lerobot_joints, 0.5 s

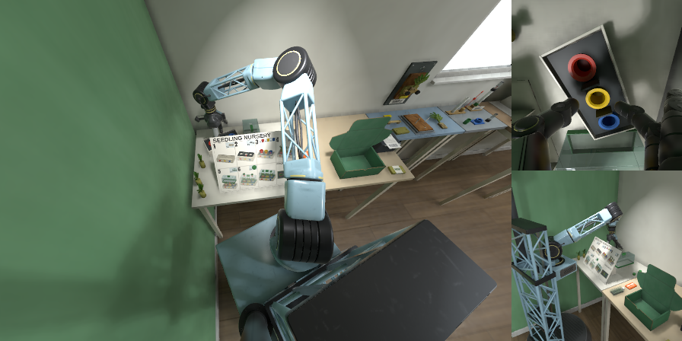R joints 32 63 58 88 119 -69 -113, 800 6 89, -4 -11 -99, 90 -43 1, 57, tips 0 -41 175, 30 113 166, 0 40 178, -30 112 168. Torso joints 503. Base. Camera 4 170 843, 51 -26 -82, -46 -89 0
{"j1.pos": 32.0, "j2.pos": 62.6, "j3.pos": 58.2, "j4.pos": 88.1, "j5.pos": 118.7, "j6.pos": -68.6, "j7.pos": -113.0, "grip.pos": 38, "thumb_x.pos": 0.0, "thumb_y.pos": -40.8, "thumb_z.pos": 175.4, "index_x.pos": 30.3, "index_y.pos": 113.4, "index_z.pos": 166.5, "middle_x.pos": 0.0, "middle_y.pos": 39.6, "middle_z.pos": 177.8, "ring_x.pos": -30.3, "ring_y.pos": 111.6, "ring_z.pos": 167.8, "t1.pos": 502.9, "forward.pos": 0.0, "left.pos": 0.0, "turn_left.pos": 0.0}

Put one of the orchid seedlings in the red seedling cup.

{"j1.pos": 35.4, "j2.pos": 56.5, "j3.pos": 64.9, "j4.pos": 93.3, "j5.pos": 125.3, "j6.pos": -64.3, "j7.pos": -101.2, "grip.pos": 39, "thumb_x.pos": 0.0, "thumb_y.pos": -42.2, "thumb_z.pos": 175.4, "index_x.pos": 30.3, "index_y.pos": 122.6, "index_z.pos": 159.0, "middle_x.pos": 0.0, "middle_y.pos": 40.4, "middle_z.pos": 177.8, "ring_x.pos": -30.3, "ring_y.pos": 123.9, "ring_z.pos": 157.1, "t1.pos": 502.9, "forward.pos": 0.0, "left.pos": 0.0, "turn_left.pos": 0.0}
